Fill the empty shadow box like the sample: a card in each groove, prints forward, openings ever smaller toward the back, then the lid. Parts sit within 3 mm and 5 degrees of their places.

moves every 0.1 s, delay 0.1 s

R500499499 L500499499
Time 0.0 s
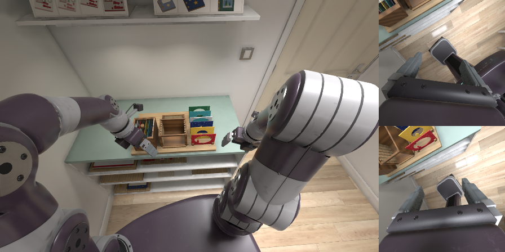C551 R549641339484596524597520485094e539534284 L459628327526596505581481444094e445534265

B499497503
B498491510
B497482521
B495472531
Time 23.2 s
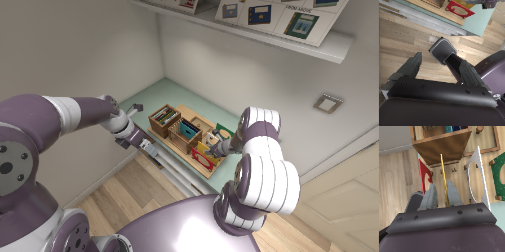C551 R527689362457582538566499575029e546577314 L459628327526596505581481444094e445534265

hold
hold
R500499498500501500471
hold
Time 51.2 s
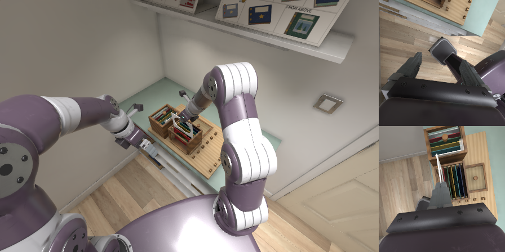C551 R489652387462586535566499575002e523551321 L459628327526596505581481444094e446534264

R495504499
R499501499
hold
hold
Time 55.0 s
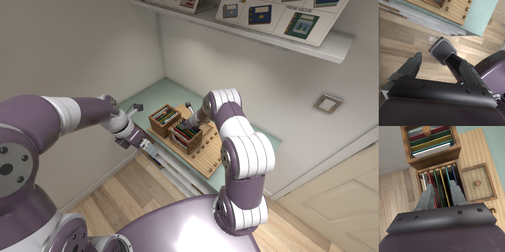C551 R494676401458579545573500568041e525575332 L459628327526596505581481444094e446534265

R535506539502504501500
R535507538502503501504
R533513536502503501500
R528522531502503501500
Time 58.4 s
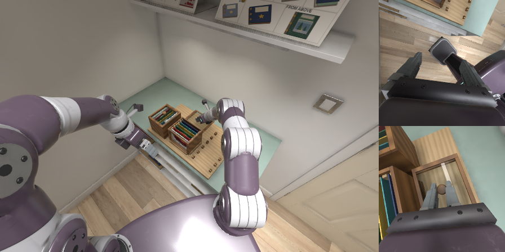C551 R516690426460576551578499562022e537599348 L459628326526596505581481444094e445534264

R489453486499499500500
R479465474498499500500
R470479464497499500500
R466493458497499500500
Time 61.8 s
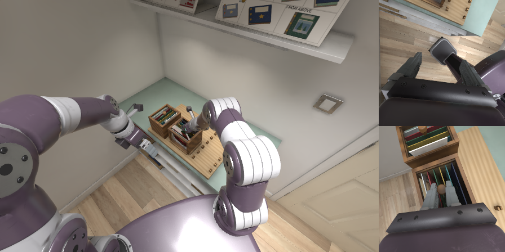C551 R493679397459576550577500563022e525580327 L459628327526596505581481444094e445534264

hold
hold
R500497499
R500486498
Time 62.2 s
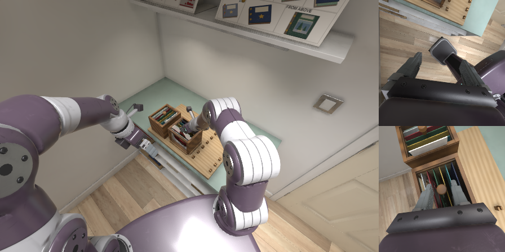C551 R493680397459576550577500563044e525580327 L459628326526596505581481444094e445534264

R500474497500500500520
R503465489
R506461479500500500540
R509464470
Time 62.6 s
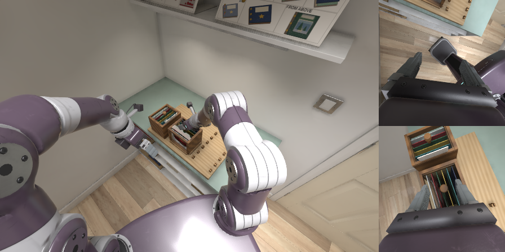C551 R494668393459576550578500563079e525571324 L459628326526596505581481444094e445534264

R511470466500500499510
R509479470
R506487480
R503493490
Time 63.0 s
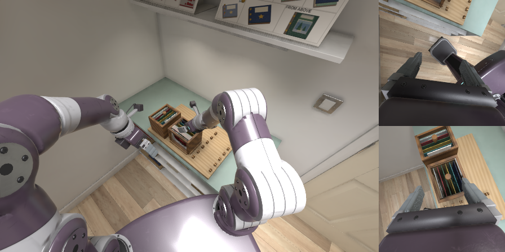C551 R497657382460576551578499563094e528559311 L459628327526596505581481444094e445534265

hold
hold
hold
R500499498
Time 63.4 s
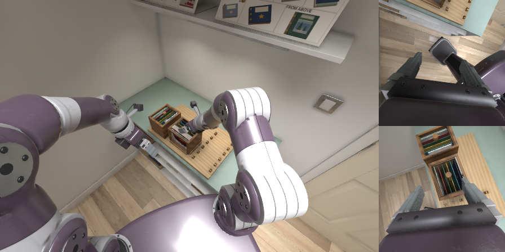C551 R498656380460576550578499563094e529557309 L459628327526596505581481444094e445534265

hold
hold
hold
hold
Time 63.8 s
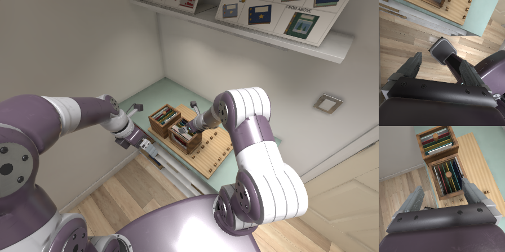C551 R498656380460577550578499563094e529557309 L459628327526596505581481444094e445534265

hold
hold
hold
hold
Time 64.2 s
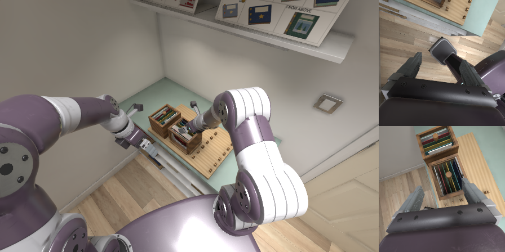C551 R498656380460577550578499563094e529557309 L459628327526596505581481444094e445534265

done
